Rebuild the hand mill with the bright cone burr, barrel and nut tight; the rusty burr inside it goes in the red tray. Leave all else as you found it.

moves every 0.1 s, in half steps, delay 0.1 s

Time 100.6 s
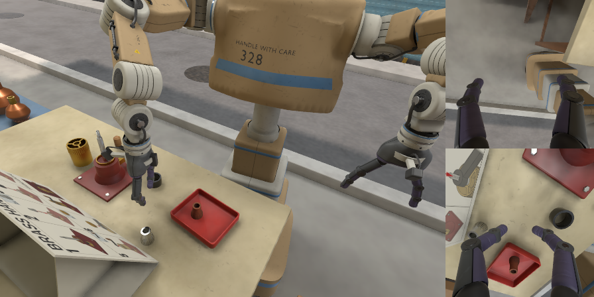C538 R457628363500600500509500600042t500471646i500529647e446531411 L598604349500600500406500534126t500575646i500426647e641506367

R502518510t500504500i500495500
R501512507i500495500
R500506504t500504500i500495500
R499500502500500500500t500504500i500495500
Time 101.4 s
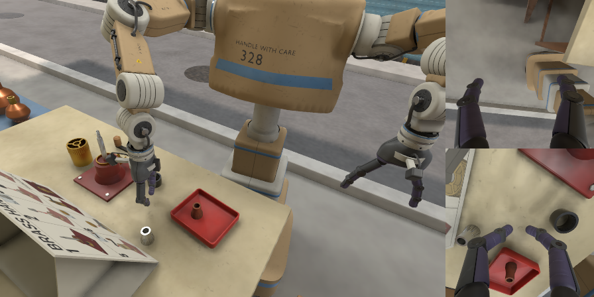C538 R458633365500600500509500600020t500480645i500517647e445534411 L598604349500600500406500534126t500575646i500426647e641506367

Rt500504500i500495500
Rt500505500i500495500
Rt500505500i500495500
R499494502t500505500i500495500
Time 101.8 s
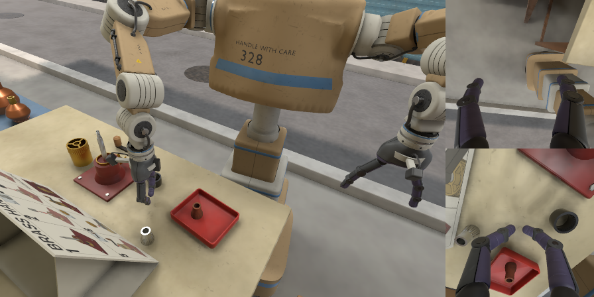C538 R458633365500600500509500600010t500485646i500512647e445534411 L598604349500600500406500534126t500575646i500426647e641506367

R499488502t500505500i500495500
R501480503t500505500i500495500
R499470506t500505500
R491452509t500502499i500496499
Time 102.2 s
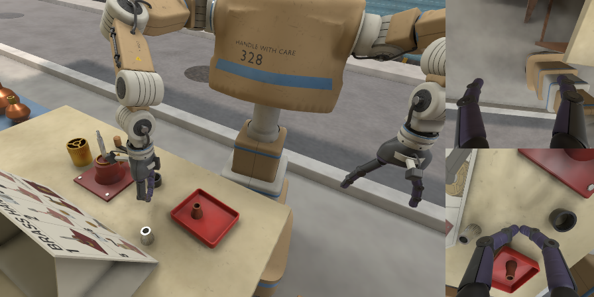C538 R458631365500600500509500600000t500491646i500506647e445533411 L598604349500600500406500534126t500575646i500426647e641506367

R479434516t500506497i500491496
R461416530t500504498i500493497
R444406542
R434402548
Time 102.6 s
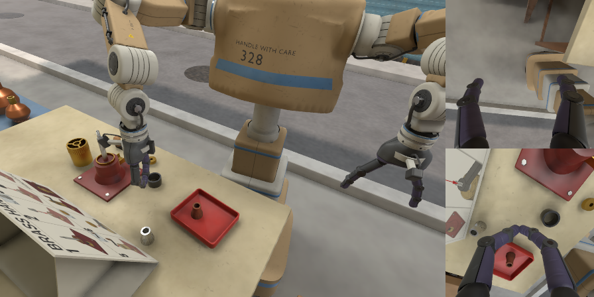C538 R455621367500600500509501600000t500493646i500505647e440524416 L598604349500600500406500534126t500575646i500426647e641506367

R433404550
R433404550
R433406550
R431410551i500495498e485446553
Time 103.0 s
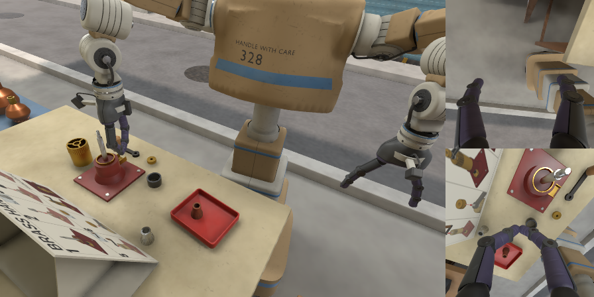C538 R440599378500600499509501600000t500492646i500505647e429512429 L598604349500600500406500534126t500575646i500426647e641506367

R428420552e491450551
R432450549t500503498
R444490542
R465514525
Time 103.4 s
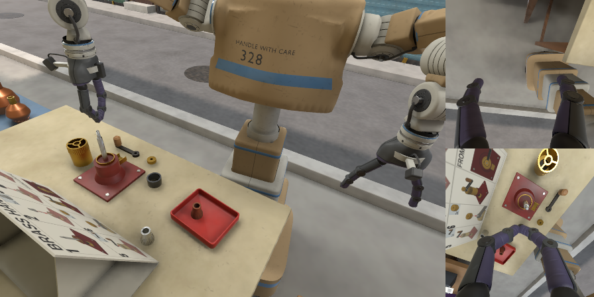C538 R426584388500600499509501600000t500492646i500505647e425503442 L598604349500600500406500534126t500575646i500426647e641506367

R485520513
R500514504t500503499
R503504504
hold
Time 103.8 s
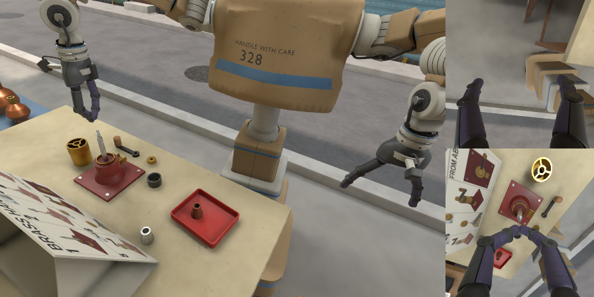C538 R421587391500600500509500600000t500492646i500505647e423505444 L597604349500600500406500534126t500575646i500426647e641506367

Ri500496498
hold
hold
hold
Rt500502499
R502498501
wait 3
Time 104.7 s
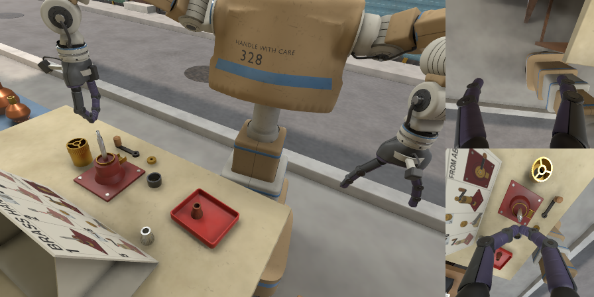C538 R421587391500600500509500600000t500492646i500505647e423505444 L597604349500600500406500534126t500575646i500426647e641506367

R510496494497516501500t500500499i500499499
R518498482497532501500t500490500i500510500
R530500466496548500500t500480500i500522500
R542504451496558500500t500478500i500525500
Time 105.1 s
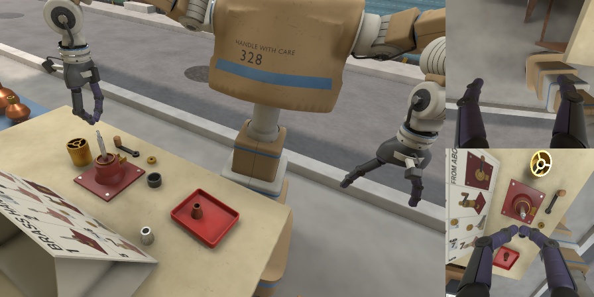C538 R423587388499600499523501597005t500487646i500509646e423506443 L597604349500600500406500534126t500575646i500426647e641506367

R554514435496564500500t500486500
R563526426494564499500i500509500
R568536420494566499500
R565542421492566498500
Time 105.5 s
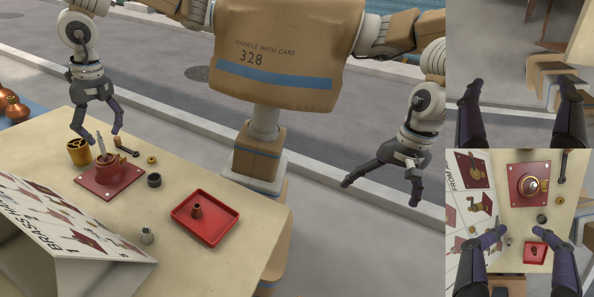C538 R434592373498600496564504576044t500469646i500530646e429509431 L597604349500600500406500534126t500575646i500426647e641506367

R562542423492564498500
R562544423493564497500t500501500i500499500
R564544422493564496500
R562544423493566497500
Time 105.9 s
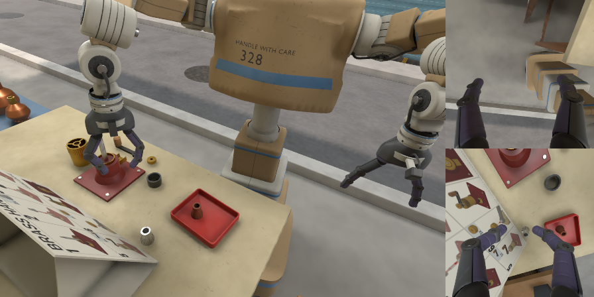C538 R447601356498600493592505539044t500469646i500530647e442518416 L598604349500600500406500534126t500575646i500426647e641506367

R556544430493562496500
R550546438492560498500e631570455
R540544450490556497500
R526540466488552497500
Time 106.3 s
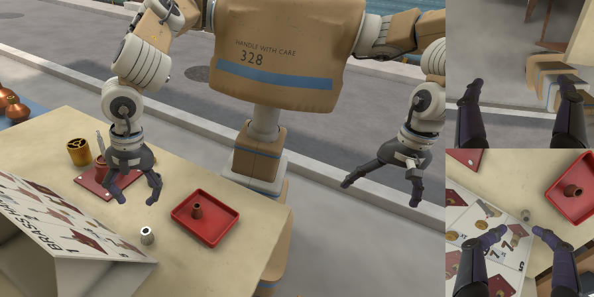C538 R459611341496600491600503495043t500470646i500529647e466531403 L598604349500600500406500534126t500575646i500426647e641506367

R511544486490542497500
R501544498492530498500e502530501
R498542504493518501500e490520502
R497538505493506501500e489522504
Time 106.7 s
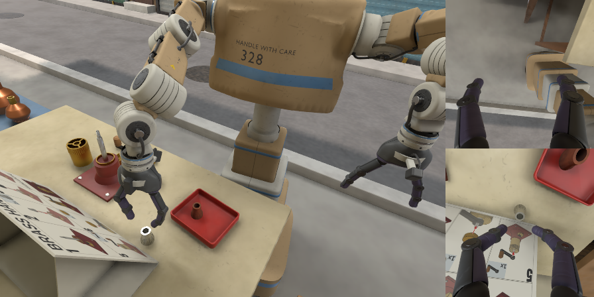C538 R461621338495599487595500468043t500470646i500529647e475541402 L598604349500600500406500534126t500575646i500426647e641506367

R499530506493500501500e490520502
R499518506495500502500e488510503
R498508508495500502500e483504503
Re479496503
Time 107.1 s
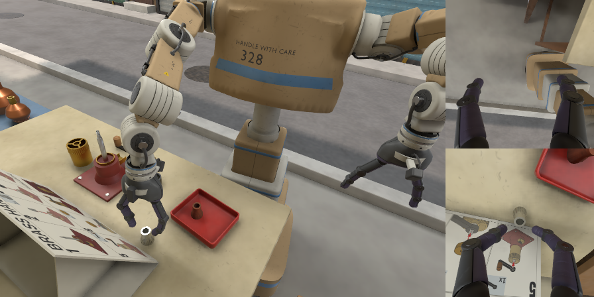C538 R462627337494598483594500467043t500470646i500529647e472544403 L598604349500600500406500534126t500575646i500426647e641506367

R498496508497500501500e486496502
Re497500501
hold
hold
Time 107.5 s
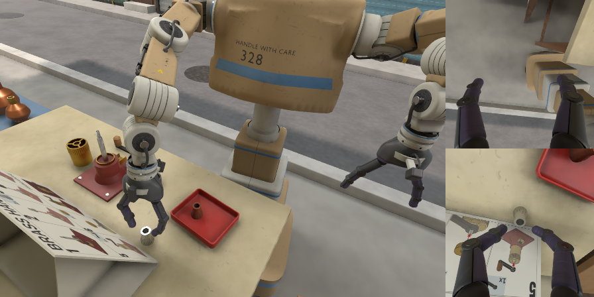C538 R461627337493598482594500467043t500470646i500529647e469543403 L598604349500600500406500534126t500575646i500426647e641506367

hold
R500508509t500503500i500497500
R503518512t500505500i500495500
R503522512
R502518510t500505500i500495500
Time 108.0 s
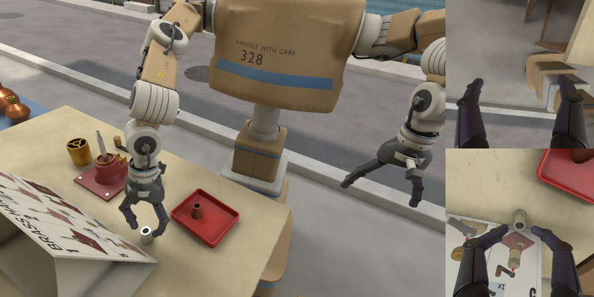C538 R462629338493598482594500467039t500472646i500527647e469544403 L598604349500600500406500534126t500575646i500426647e641506367

R500512509t500505500i500495500
R500506509t500505500i500495500
Rt500505500i500495500
Rt500505500i500495500
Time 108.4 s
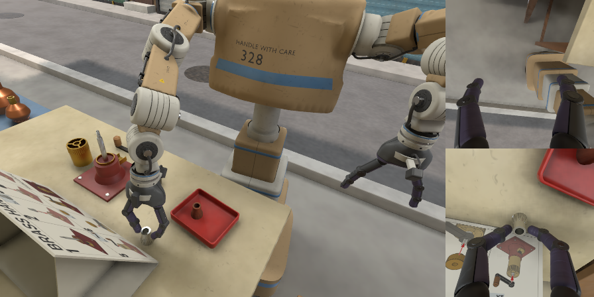C538 R462633338493598482594500467027t500478646i500522647e469546403 L598604349500600500406500534126t500575646i500426647e641506367

Rt500505500i500495500
Rt500502500i500495500
Rt500502499i500497499
Rt500505498i500492497
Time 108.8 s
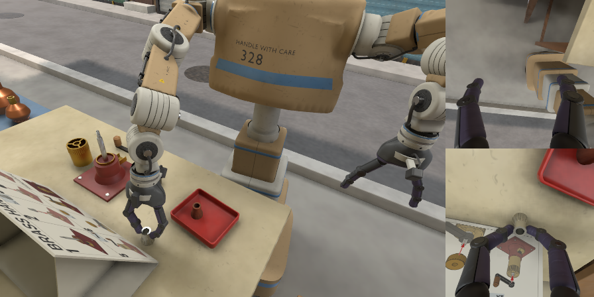C538 R462633338493598482594500467019t500482646i500518647e469546403 L598604349500600500406500534126t500575646i500426647e641506367

R499498506t500509497i500488495
R499496506t500509497i500488495
R501488507t500509497i500487496
R498476508
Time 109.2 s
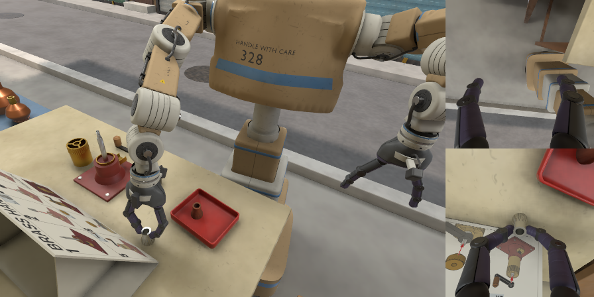C538 R462633338493598482594500467017t500483646i500517646e470547403 L598604349500600500406500534126t500575646i500426647e641506367

R498458508
R498440508i500487495
R500430509
R497426510
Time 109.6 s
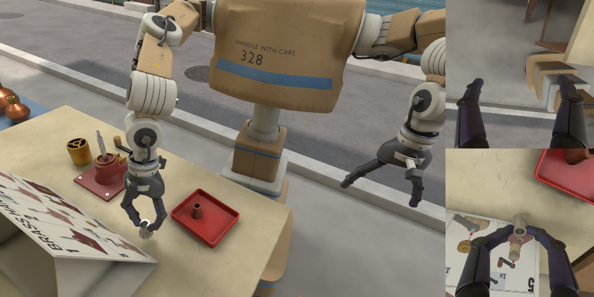C538 R462624338493598481594500467017t500483646i500517647e466541403 L598604349500600500406500534126t500575646i500426647e641506367

R490428520
R478434532
R460440554e415446537
R444440575e400436556
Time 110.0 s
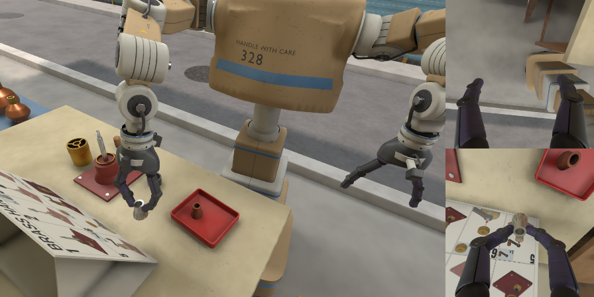C538 R459610341493598481594500467017t500483646i500517647e457531406 L598604349500600500406500534126t500575646i500426647e641506367

R434442590e402434568
R435446588e418444572
R433446587e430448575
R433446587e437456578
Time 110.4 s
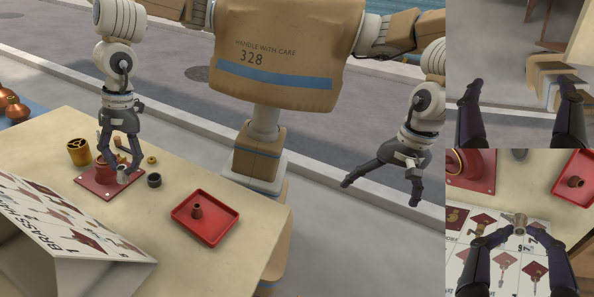C538 R446598359493598480594500467017t500483646i500517647e437518420 L598604349500600500406500534126t500575646i500426647e642506367

R434446586e447460581
R433446587e454462585
R432448589e458472586
R436454587e461486585
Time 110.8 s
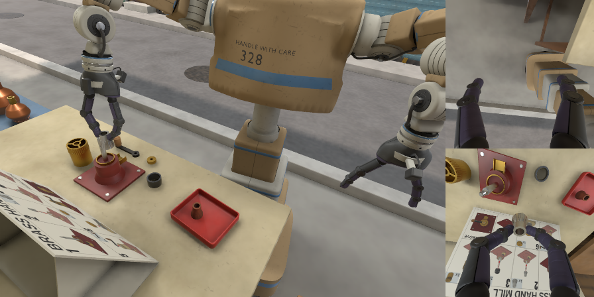C538 R432587377493598480594500467017t500483646i500517647e424509438 L598604349500600500406500534126t500575646i500426647e641506367

R444480573e468502567
R457504557
R474518534
R489520517
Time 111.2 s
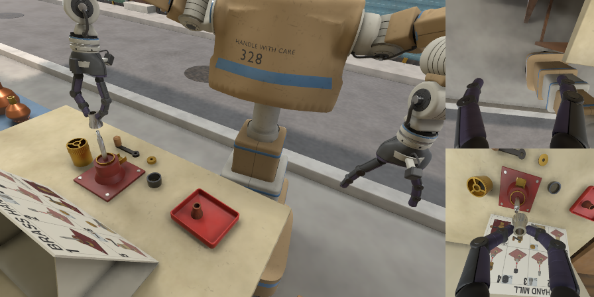C538 R422585390494598481594500467017t500483646i500517647e417508454 L597604349500600500406500534126t500575646i500426647e641506367

R499512506
hold
R502498501
hold
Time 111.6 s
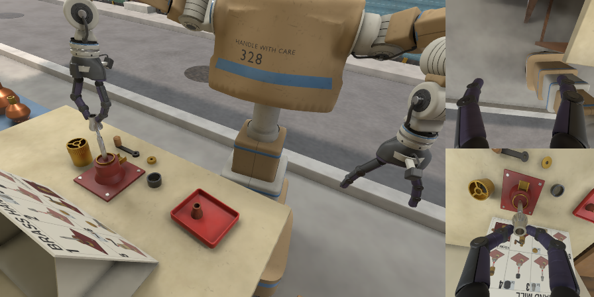C538 R421587391493598482594500467017t500483646i500517647e415510456 L597604349500600500406500534126t500575646i500426647e641506367

hold
hold
R501502503
R501508503
R501516503
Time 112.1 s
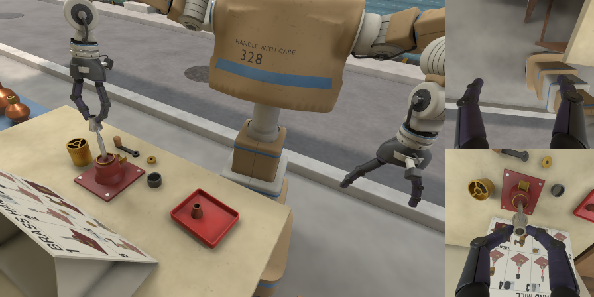C538 R421588391493598482594500467017t500483646i500517647e415510456 L597604349500600500406500534126t500575646i500426647e641506367

R501520503
R503522504
R503524504
R502528501
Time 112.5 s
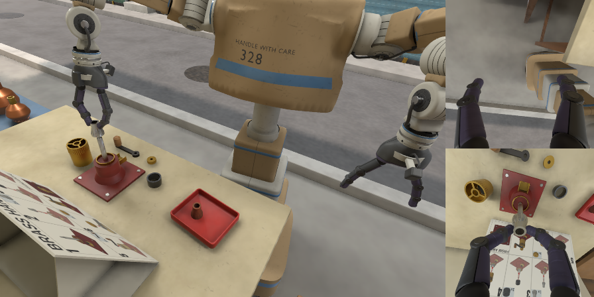C538 R421593391493598482594500467017t500483646i500517647e415512455 L597604349500600500406500534126t500575646i500426647e641506367

R501532503
R501540503
R501552503
R502556501
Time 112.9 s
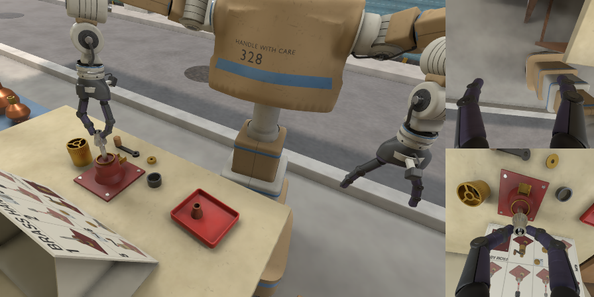C538 R421601391493598482594500467017t500483646i500517647e414516454 L597604349500600500406500534126t500575646i500426647e641506367

R501554503
R501548503
R501536503
R502524501
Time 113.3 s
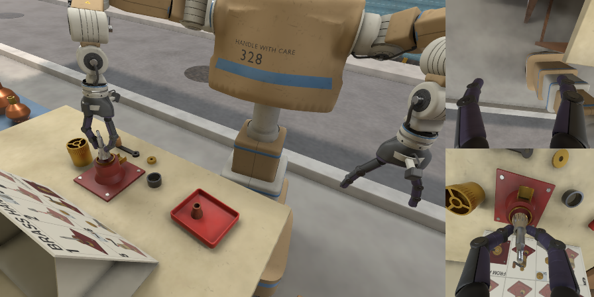C538 R421613391493598482594500467017t500483646i500517647e413522452 L597604349500600500406500534126t500575646i500426647e641506367

R501514503
hold
hold
Rt500507498i500491497
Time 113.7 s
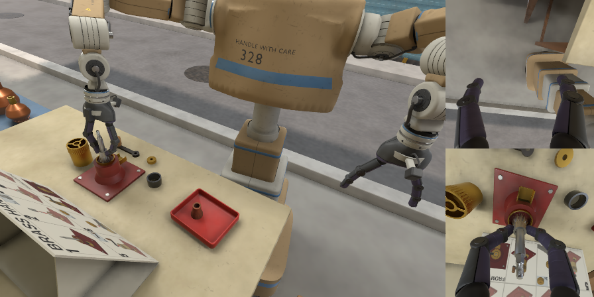C538 R421616391493598482594500467017t500483646i500517646e413524451 L598604349500600500406500534126t500575646i500426647e641506367

R501498503503498499500t500502499i500497499
Rt500499500i500501500
R502496501503500499500t500497500i500503500
R502488501504502497500t500495500i500505500
R502476501505502498500t500482500i500517500
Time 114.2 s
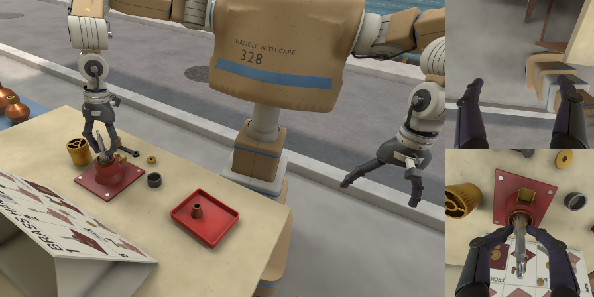C538 R421616391494598483595500468020t500482646i500518647e413524451 L597604349500600500406500534126t500575646i500426647e641506367

R502458501t500480500i500521500
R502444501503500499500i500516500
R502434501503500499500
R501428503505500498500
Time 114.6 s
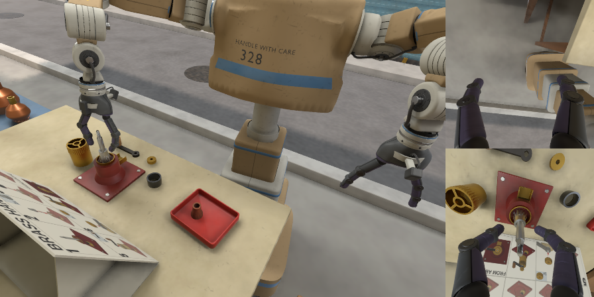C538 R421608391495599486594500467058t500462646i500537647e414521451 L597604349500600500406500534126t500575646i500426647e641506367

R502430501
R504436500504500500500e516464490
R521444499504500500500e523456485
R542452496505500498500e528452478
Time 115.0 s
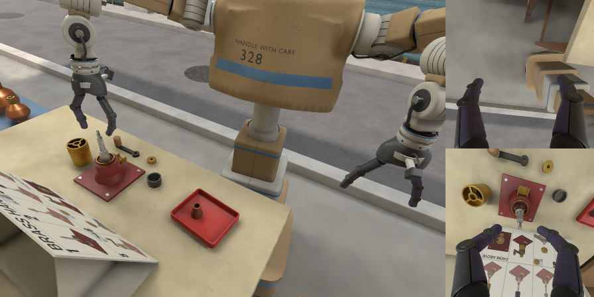C538 R421595391496599488594500467062t500460646i500539647e416514451 L597604349500600500406500534126t500575646i500426647e641506367

R575472492505500498500e533462465
R598498490e534478452
R596536491505500498500
R582566491
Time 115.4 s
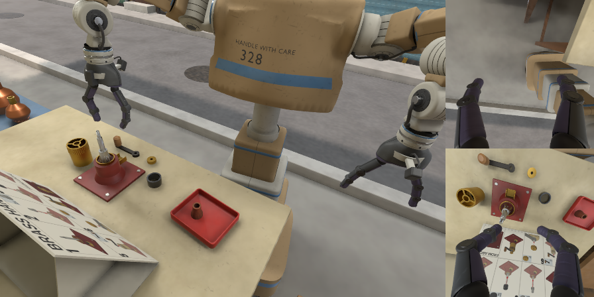C538 R435589389496600491594501467062t500460646i500539647e422506445 L597604349500600500406500534126t500575646i500426647e641506367

R563590495504498497500
R550598498504498497500
R544604497
R541604498502500496500
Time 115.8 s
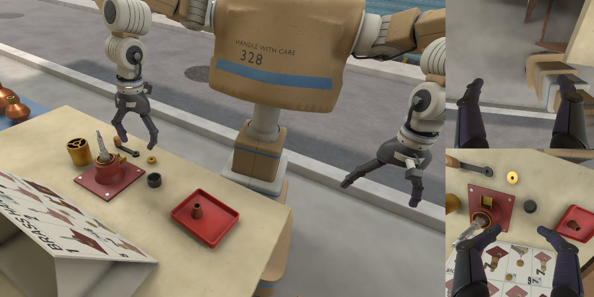C538 R449606387497600495594501467062t500460646i500539647e426514433 L598604349500600500406500534126t500575646i500426647e641506367

R532590498
R521572499503500499500
R511550501503500499500
R503530504503500499500
